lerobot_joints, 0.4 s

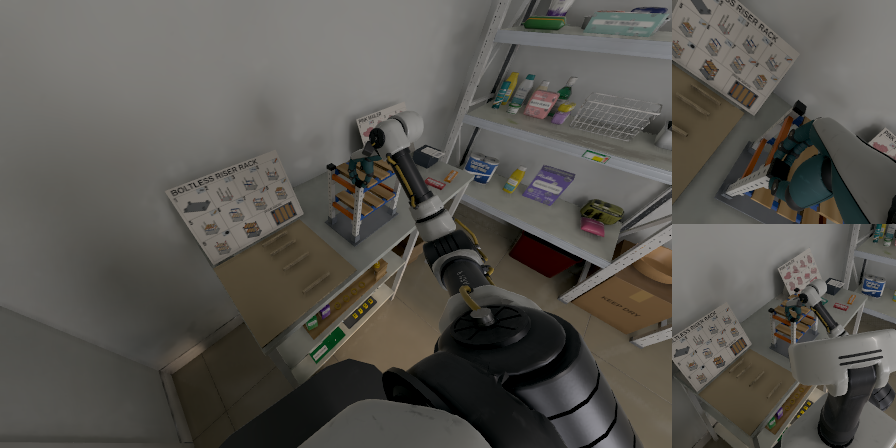R joints 35 43 96 51 -92 -2, 529 -433 294, -1 3 -100, 98 17 0, 19, tips 16 29 124, 24 64 125, 6 63 125, -11 43 56, -22 42 51. Torso joints 457. Base. Camera 60 -49 712, 59 -37 -71, -53 -85 0
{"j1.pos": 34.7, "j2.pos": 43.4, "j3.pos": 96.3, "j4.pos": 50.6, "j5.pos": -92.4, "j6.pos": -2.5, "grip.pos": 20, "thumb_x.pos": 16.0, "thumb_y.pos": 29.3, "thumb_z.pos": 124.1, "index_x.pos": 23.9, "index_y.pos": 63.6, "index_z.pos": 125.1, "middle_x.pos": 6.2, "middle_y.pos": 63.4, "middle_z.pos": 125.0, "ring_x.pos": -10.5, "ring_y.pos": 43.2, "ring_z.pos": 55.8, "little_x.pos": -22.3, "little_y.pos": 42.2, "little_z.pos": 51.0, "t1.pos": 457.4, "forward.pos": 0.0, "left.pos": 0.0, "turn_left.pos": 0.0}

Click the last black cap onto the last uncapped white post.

{"j1.pos": 34.4, "j2.pos": 43.6, "j3.pos": 96.1, "j4.pos": 50.8, "j5.pos": -91.7, "j6.pos": -2.6, "grip.pos": 4, "thumb_x.pos": 18.4, "thumb_y.pos": 52.0, "thumb_z.pos": 116.2, "index_x.pos": 22.5, "index_y.pos": 52.2, "index_z.pos": 122.2, "middle_x.pos": 6.0, "middle_y.pos": 52.8, "middle_z.pos": 120.3, "ring_x.pos": -10.7, "ring_y.pos": 43.4, "ring_z.pos": 55.6, "little_x.pos": -22.0, "little_y.pos": 42.3, "little_z.pos": 51.1, "t1.pos": 457.3, "forward.pos": 0.0, "left.pos": 0.0, "turn_left.pos": 0.0}
